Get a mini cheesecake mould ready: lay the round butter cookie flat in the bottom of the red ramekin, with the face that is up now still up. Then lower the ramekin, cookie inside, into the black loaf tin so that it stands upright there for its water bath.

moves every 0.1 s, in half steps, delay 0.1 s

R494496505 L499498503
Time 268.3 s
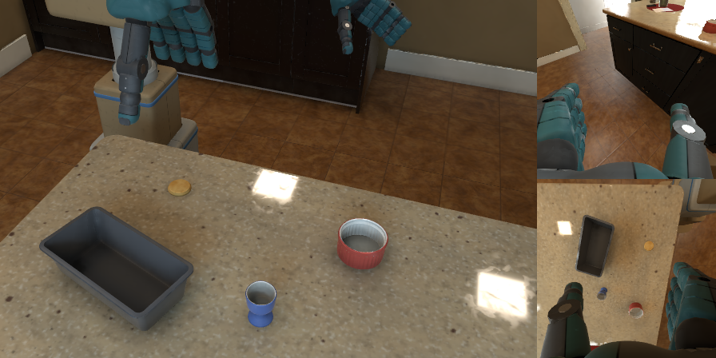C540 R459595431501600499531500595156t500404681i543593684m514593684r486593684l457593684e383510462 L574660606548555431417502444156t500597680i543407683m514407683r486407683l457407683e466636681

R494494505t500506500i500494500m500494500r500494500l500494500
Rt500511500i500489500m500489500r500489500l500489500
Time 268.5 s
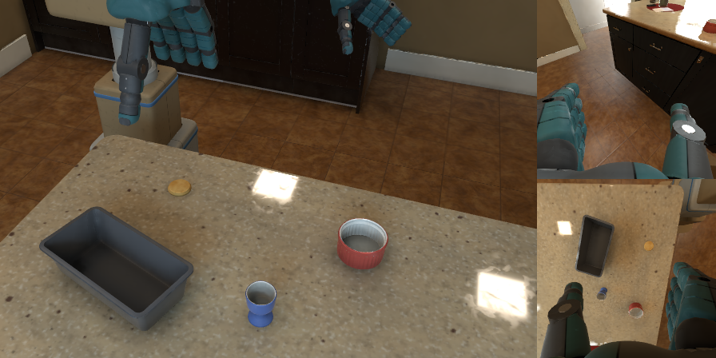C540 R459595431500600500531500595156t500404681i543593684m514593684r486593684l457593684e383510462 L574660606548555431417502444156t500597680i543407683m514407683r486407683l457407683e466636682

Rt500511500i500489500m500489500r500489500l500489500 L497496503
Rt500510499i500489500m500489500r500489500l500489500
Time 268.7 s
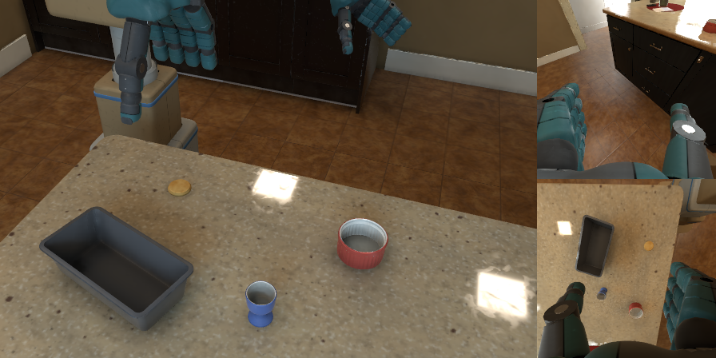C540 R459594431500600500531500595149t500411682i543585684m514585684r486585684l457585684e383510463 L574660606548555431417502444156t500597680i543407683m514407683r486407683l457407683e466636681

Rt500509499i500489500m500489500r500489500l500489500
Rt500510499i500489499m500489499r500489499l500489499
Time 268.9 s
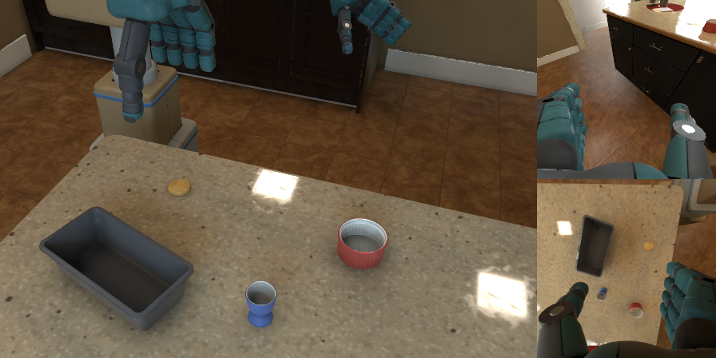C540 R459594431500600500531500595137t500416681i543579684m514579684r486579684l457579684e383510463 L574660607548555431417502444156t500597680i543407683m514407683r486407683l457407683e466636682

Rt500510499i500490499m500490499r500490499l500490499
Rt500510500i500489500m500489500r500489500l500489500
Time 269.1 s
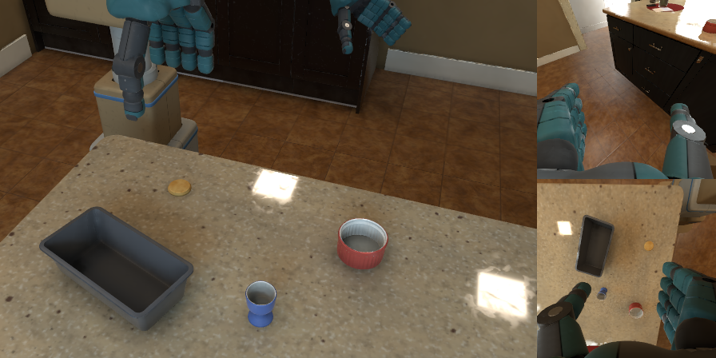C540 R459594431500600500531500595124t500422681i543572684m514572684r486572684l457572684e383510463 L574660607548555431417502444156t500597680i543407683m514407683r486407683l457407683e466636682

Rt500511500i500488500m500488500r500488500l500488500
Rt500511500i500488500m500488500r500488500l500488500
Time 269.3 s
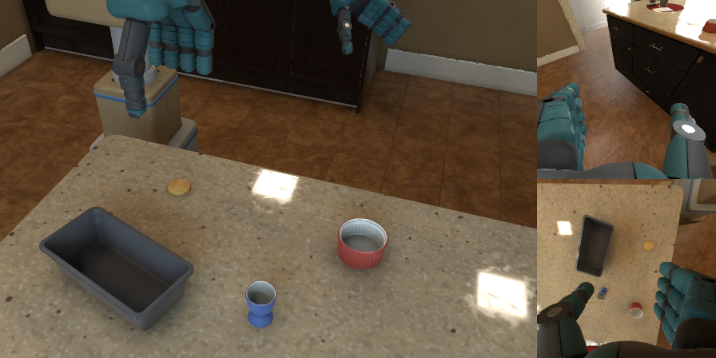C540 R459594431500600500531500595113t500427681i543566684m514566684r486566684l457566684e383510463 L574660607548555431417502444156t500597680i543407683m514407683r486407683l457407683e466636682

Rt500511500i500488500m500488500r500488500l500488500
Rt500511500i500488500m500488500r500488500l500488500
